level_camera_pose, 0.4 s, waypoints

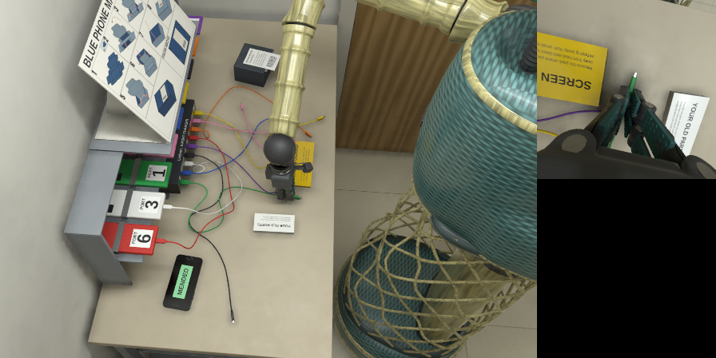R 53 1374 795, 10 99 -2, -19 0 -98, 6. Base. Camera 1396, 0 85 52, 100 0 0
R513843449510599498481500402006 B500500500

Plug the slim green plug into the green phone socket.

R497816451510599496460500408000
